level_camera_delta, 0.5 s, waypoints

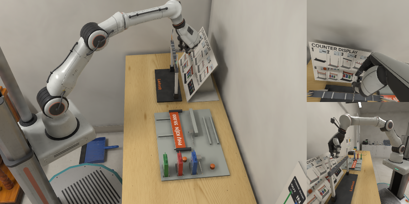R 151 893 1381, -20 93 32, 93 29 -25, 9, tips 22 45 176, 23 85 178, 9 64 89, -15 61 80, -31 59 72. Base. Camera 1168, -2 68 73, 100 3 0

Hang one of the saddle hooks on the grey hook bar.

R450497590508471491491t502518495i503482494m500500500r500500500l501500500 B500500500
